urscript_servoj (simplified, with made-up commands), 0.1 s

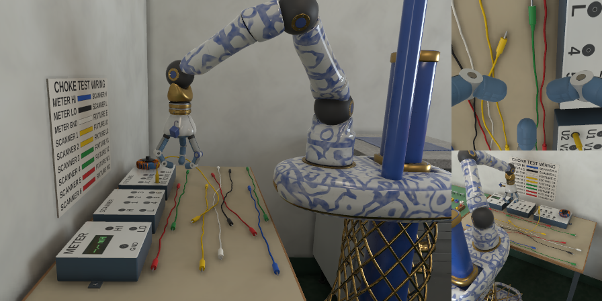R joints -55 45 -60 105 44 58 9, 506 86 961, 0 -2 -100, 84 -54 1, 38, tips 0 -27 133, 23 14 133, -24 14 133. Torso joints 572. Base. Camera 413 1010 1210, -3 -98 -21, -100 3 3
servoj([-0.9535, 0.7788, -1.0474, 1.8257, 0.7738, 1.0146, 0.1637])
rq_move(186)
set_thumb([0.000, -0.027, 0.133])
set_index([0.023, 0.014, 0.133])
set_middle([-0.024, 0.014, 0.133])
set_torso([0.572])
set_base([0.000, 0.000, 0.0000])

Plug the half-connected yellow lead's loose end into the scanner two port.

servoj([-1.0352, 0.8276, -1.0804, 1.8529, 0.8437, 1.0170, 0.4743])
rq_move(187)
set_middle([-0.023, 0.014, 0.132])
